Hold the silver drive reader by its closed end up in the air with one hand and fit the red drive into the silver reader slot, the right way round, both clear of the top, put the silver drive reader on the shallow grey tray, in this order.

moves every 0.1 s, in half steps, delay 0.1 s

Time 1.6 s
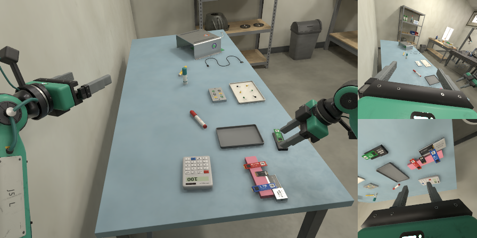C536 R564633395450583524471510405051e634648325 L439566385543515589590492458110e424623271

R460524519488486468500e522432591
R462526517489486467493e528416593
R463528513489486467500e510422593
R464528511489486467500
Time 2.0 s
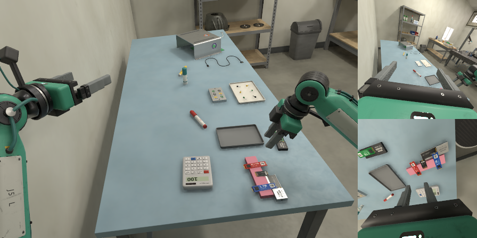C536 R556639399468594513482508402036e638636340 L439566385543515589590492457110e424623271

R460528510492486467500e469446585
R461530509492484467500e461448580
R464532506493484468500e451460569
R465534504495484466500e444472562
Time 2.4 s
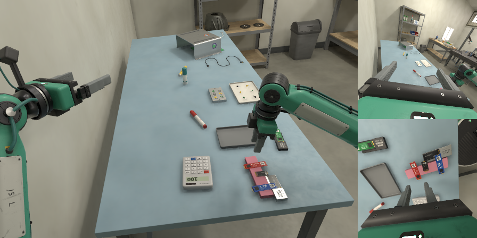C536 R548647401495600504495504400036e630622361 L439566385543515589590492458110e424623271

R467538501496486465500e439478556
R472540499497486466500e440482548
R478540495498484469500e445486540
R485536490499486473500e454490529 L501498496
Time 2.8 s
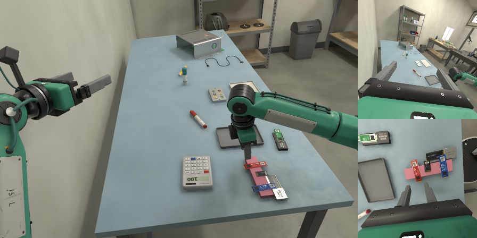C536 R542656402520598502506501400036e618618371 L439566385543515589590492457110e424623271

R492528491500490479500e463496518
R498522490500492484500e474504509
R499514492501494490500e482504506
R501508493501498493500e489498506
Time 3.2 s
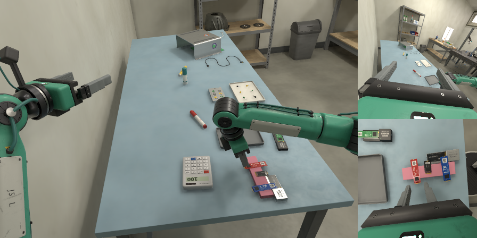C536 R542661401533594504512500401036e613617373 L439566385543515589590492457110e424623271

Re492494506
hold
hold
R500498497
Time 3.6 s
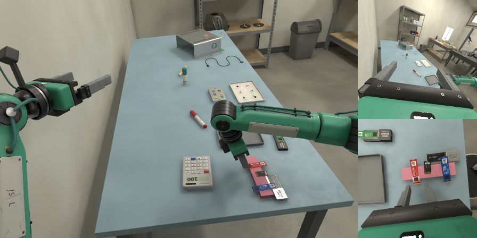C536 R542662400534594504512500401036e612616374 L439566385543515589590492457110e424623271

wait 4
R500496494
hold
hold
R500498497500500500497
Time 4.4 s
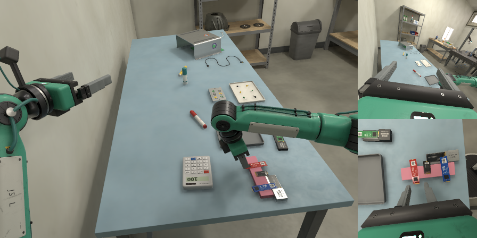C536 R542661400534594504512500401036e612616374 L439566385543515589590492457110e424623271

R503506500500500500497
R506514500
R507522501
R507524501
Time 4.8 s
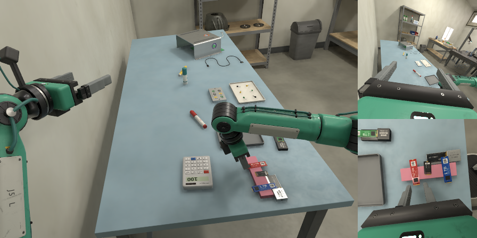C536 R543665401534594504512500401033e613617373 L439566385543515589590492457110e424623271

R506524500
R504520498
R503514497
R501506496
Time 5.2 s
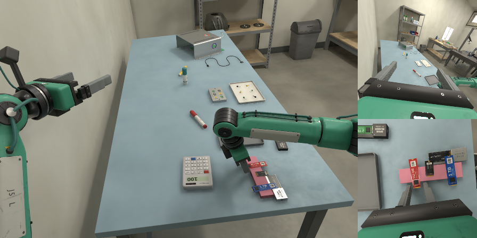C536 R544669401534594504512500401033e614618372 L439566385543515589590492457110e424623271

hold
R500498497
R500498497500502500467
hold
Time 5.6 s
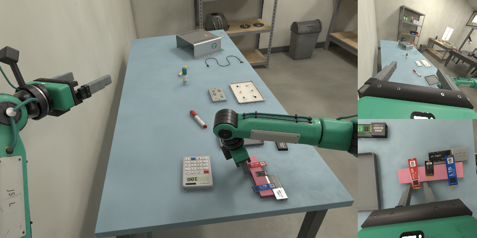C536 R544670401534594504512500401023e614618372 L439566385543515589590492457110e424623271

R500498497500500500500
hold
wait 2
R500488497 L510502498500500500492
R500478497500496500500 L520506499499500502485
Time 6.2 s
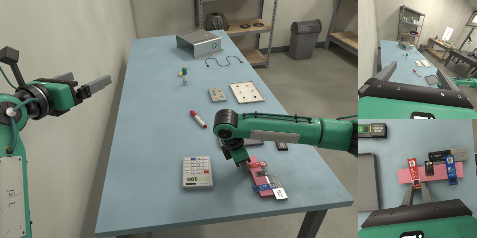C536 R544669401534594504512500401021e614618372 L440566385543515589590492457110e425623271

R498472499500488500500 L533514502497500503500
R498470499500480500500 L543520502495502503493
R497472497500472500500 L551530502490506505500
R495476496500464500500 L555538500489510506492
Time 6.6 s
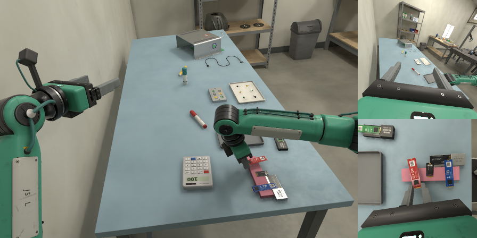C536 R543664401533594508525500403021e615616373 L448571387544520587590493456088e427624272

R493476496500460500500 L557542499487514510500
R493476496500462500500 L554542496485516511493
R491476495500462500500 L551540493485520511500
R491478492500460500500 L546542492487522510493e510494513
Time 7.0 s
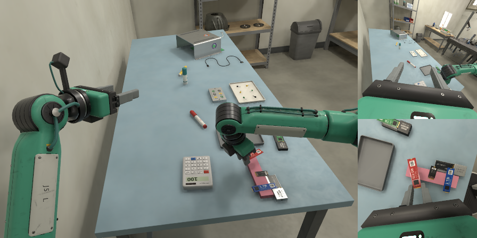C536 R542659400530594517552499414021e616612374 L460580387552532579584494447073e428623274

R491480492502462501500e508480507 L539540491489522509500e511494515
R489478491502462501500 L536538492489522509492e510492513
R488480490500462500500 L533536492490522512500
R485480490500460500500 L535538490491524511493
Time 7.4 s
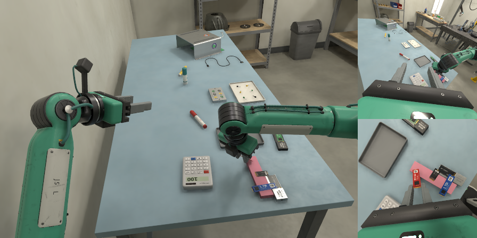C536 R540656399524594524571500430021e618609375 L467588386561540568576494436058e429623276

R485482490500460500500 L533538489491524511500
R485482487500460500500 L530538489491524511492
R485484487500462500500 L530538489492524512500
R483486486500462500500 L528540489492524512493
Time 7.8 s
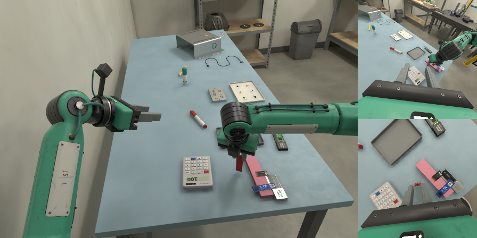C536 R536652397515594531590500457021e620606375 L475597385568551552563496422043e431620279

R483486486500462500500 L526540488492524512500
R483486486500462503500 L526540488494524513500
R483488486500462503500 L526540488494522513500
R480488483500460500500 L523540488494522513500e518490518
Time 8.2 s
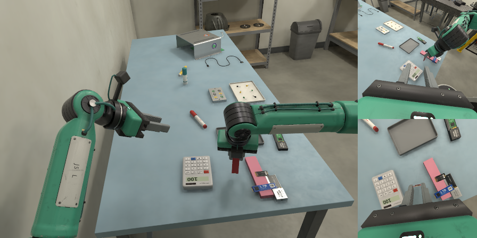C536 R533650394505594534599500484021e622604375 L480606383571559537549497413036e433618282

R480490483500460500500 L522538487494524513500
R480490483500460500500 L522540487495524515500
R482492482500462500500 L519540487497522513500
R482492482500462500500 L518538489497524513500
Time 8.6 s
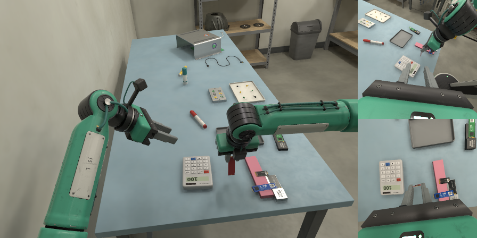C536 R529648392497594534600500510021e623603375 L485614382570567524535497406036e435616284

R482492482502462501500 L518538489498524514500
R480492483502462501500 L516538487498522514500
R480494480500460500500 L513538488498522514500
R480494480500460500500 L512536489500524516500
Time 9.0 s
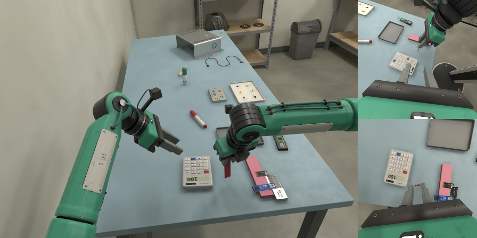C536 R524647388486594531591500541021e624601375 L489624380566574510517498401036e438613288

R480494480500462500500e502488504 L511534491501522514500
R480494480499462502500e500490503 L509530492500520513500
R480494480499460502500 L508526491501518511500
R481496479500460500500 L508522491501518511500
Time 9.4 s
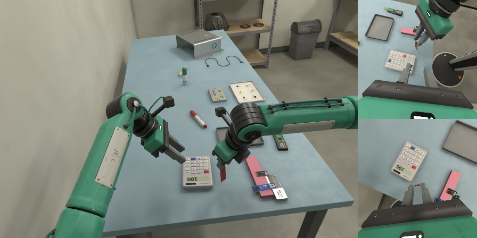C536 R521646385479594526578500562021e624600375 L491630379560580501503499400036e441611290

R481496479502462501500 L504520493501514508500
R481496479502460501500 L502518494501514508500
R482496482500460500500 L502516494502512507500
R480498480500462500500 L504512495502510507500
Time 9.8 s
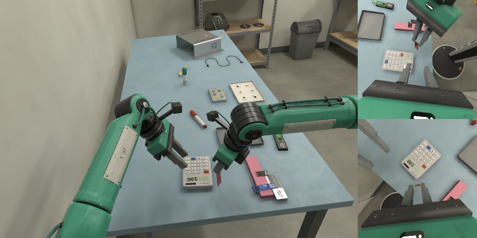C536 R517646381471594519554500584021e624599375 L492635378554584495491499400036e443609292

R481498479500462500500 L502510494500508506500e503486508
R484498478500462500500 L502508494502508504500e498482509
R484496481500466500500 L498506496502506504500
R486498483500470500500 L500504497502506504500
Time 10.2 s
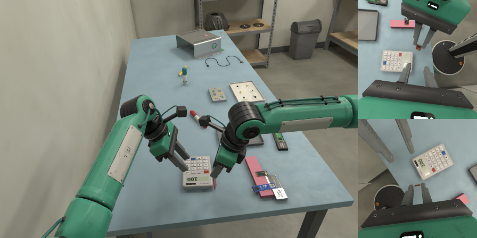C536 R513646377467594510530500596021e623600376 L492638378551586492486500401036e443607293

R490498487500478500500 L501504496
R494498489500484500500
R495498493500490500500
R497498495 L500498497
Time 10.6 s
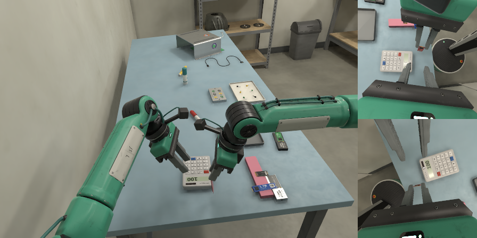C536 R511646375467594506517500598021e622600377 L492639378550586492484500401036e443607293

R498498496500498500500
L500498497500502500500
hold
hold
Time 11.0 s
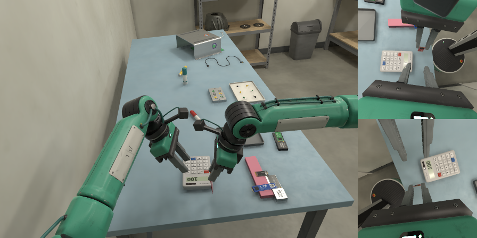C536 R511646375467594505516500599021e621600377 L492639378550586491483500401036e443607294

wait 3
L501496493
hold
L500496494
hold
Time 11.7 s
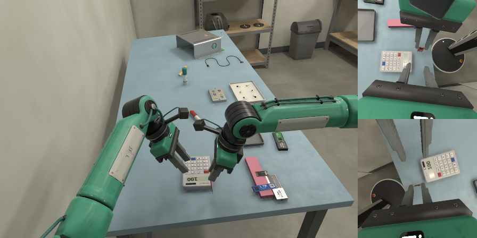C536 R511646375466594505516500599021e621600377 L492638377550586491483500401036e443607293

hold
R500492497502498501500 L500496497500498494500
R500488497 L498494499498494487500
R498482496502496501500 L498492499497492482500
R497478497500494503500 L498488499497490473500
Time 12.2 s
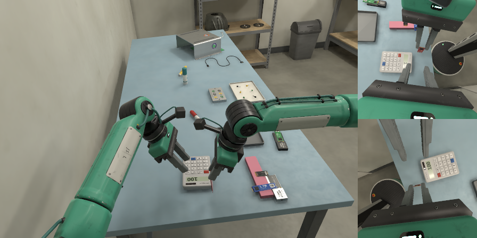C536 R511644375466594505514500599021e622600377 L492637378556582492487500401036e442609292

R496470499500492503500 L497484500496490468500
R493464502500490503500 L496484502497488466500
R490458505500488503500 L496484502497488466500
R486452507500486506500 L496482502497486463500
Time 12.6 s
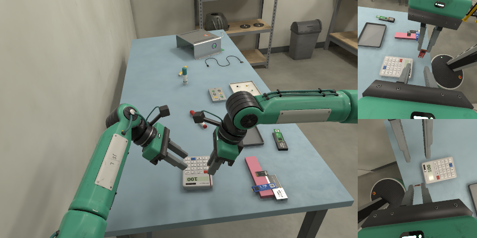C536 R510637376463593503507500600021e621597378 L491635378575566496495500400036e442614289

R485452508500486506500 L495480503499486462500
R484452510500486506500 L495482503500488463500
R482454511502486504500 L495482503502488464500
R481454510502486504500e481488513 L495482503502488464500
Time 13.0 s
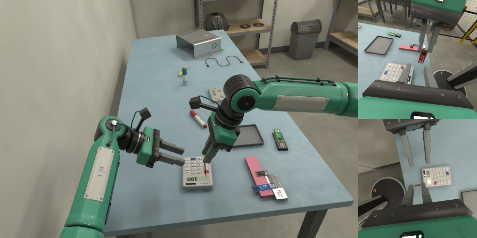C536 R507629378460592499498500600021e620596379 L490631380588547503503500400036e442619287

R480454511500486506500 L493480502502488464500
R478454513499486504500 L495480503502488464500
R478456513499486504500 L495480503503486463500
R478456513500486506500 L492480503504486464500
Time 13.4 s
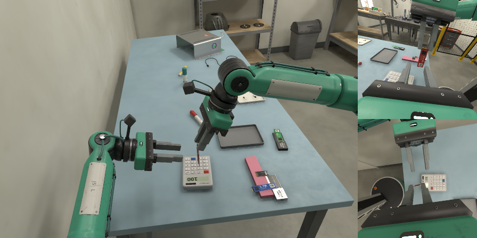C536 R502618381457590494487500599021e614594382 L488627381597519513514499401036e445628282

R478458513500486506500 L489480504506488466500
R477458514500486506500 L489478504507488464500
R476458516499486504500 L489480504507488464500
R476460516499486504500 L489478504507488464500
